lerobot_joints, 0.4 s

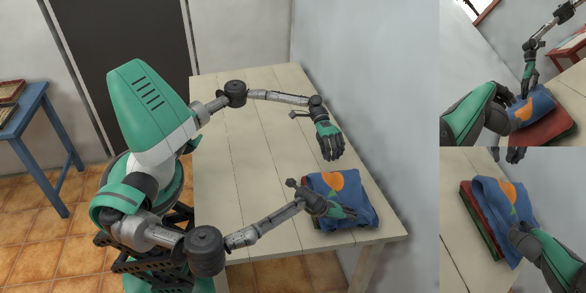R joints 114 17 -101 70 93 -52 7, 661 33 833, -1 -8 -100, 69 72 -7, 44, tips 54 89 72, 27 144 97, 4 154 102, -18 146 97, -40 123 85. L joints 113 62 -100 70 165 -60 -82, 647 270 924, 23 -52 -82, -34 75 -57, 32, tips 14 -24 125, 21 -70 126, 4 -70 125, -12 -71 122, -27 -72 109. Torso joints 128. Base. Camera 606 -648 1751, -29 71 -65, 95 29 -11
{"right_j1.pos": 114.4, "right_j2.pos": 16.6, "right_j3.pos": -101.2, "right_j4.pos": 69.9, "right_j5.pos": 93.2, "right_j6.pos": -51.5, "right_j7.pos": 7.2, "right_grip.pos": 46, "right_thumb_x.pos": 54.4, "right_thumb_y.pos": 89.3, "right_thumb_z.pos": 72.3, "right_index_x.pos": 26.9, "right_index_y.pos": 143.8, "right_index_z.pos": 96.6, "right_middle_x.pos": 4.0, "right_middle_y.pos": 153.8, "right_middle_z.pos": 101.6, "right_ring_x.pos": -17.9, "right_ring_y.pos": 145.7, "right_ring_z.pos": 96.9, "right_little_x.pos": -39.6, "right_little_y.pos": 122.5, "right_little_z.pos": 85.3, "left_j1.pos": 112.7, "left_j2.pos": 62.4, "left_j3.pos": -99.9, "left_j4.pos": 69.7, "left_j5.pos": 165.0, "left_j6.pos": -59.6, "left_j7.pos": -82.2, "left_grip.pos": 33, "left_thumb_x.pos": 14.4, "left_thumb_y.pos": -23.5, "left_thumb_z.pos": 124.7, "left_index_x.pos": 20.8, "left_index_y.pos": -70.3, "left_index_z.pos": 125.5, "left_middle_x.pos": 3.7, "left_middle_y.pos": -70.4, "left_middle_z.pos": 125.2, "left_ring_x.pos": -12.3, "left_ring_y.pos": -70.7, "left_ring_z.pos": 121.9, "left_little_x.pos": -27.4, "left_little_y.pos": -72.0, "left_little_z.pos": 108.9, "t1.pos": 127.6, "forward.pos": 0.0, "left.pos": 0.0, "turn_left.pos": 0.0}

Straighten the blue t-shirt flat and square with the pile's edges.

{"right_j1.pos": 114.3, "right_j2.pos": 16.6, "right_j3.pos": -101.3, "right_j4.pos": 70.0, "right_j5.pos": 93.1, "right_j6.pos": -51.6, "right_j7.pos": 7.2, "right_grip.pos": 46, "right_thumb_x.pos": 54.5, "right_thumb_y.pos": 89.2, "right_thumb_z.pos": 72.3, "right_index_x.pos": 27.0, "right_index_y.pos": 143.6, "right_index_z.pos": 96.8, "right_middle_x.pos": 4.0, "right_middle_y.pos": 153.0, "right_middle_z.pos": 102.5, "right_ring_x.pos": -18.0, "right_ring_y.pos": 147.2, "right_ring_z.pos": 95.6, "right_little_x.pos": -39.7, "right_little_y.pos": 123.3, "right_little_z.pos": 84.9, "left_j1.pos": 97.9, "left_j2.pos": 62.0, "left_j3.pos": -84.8, "left_j4.pos": 67.2, "left_j5.pos": 165.3, "left_j6.pos": -60.7, "left_j7.pos": -86.9, "left_grip.pos": 35, "left_thumb_x.pos": 14.5, "left_thumb_y.pos": -22.4, "left_thumb_z.pos": 124.7, "left_index_x.pos": 20.8, "left_index_y.pos": -70.9, "left_index_z.pos": 125.5, "left_middle_x.pos": 3.7, "left_middle_y.pos": -71.1, "left_middle_z.pos": 125.2, "left_ring_x.pos": -12.3, "left_ring_y.pos": -71.6, "left_ring_z.pos": 121.8, "left_little_x.pos": -27.5, "left_little_y.pos": -73.9, "left_little_z.pos": 109.0, "t1.pos": 127.5, "forward.pos": 0.1, "left.pos": -0.1, "turn_left.pos": 0.0}
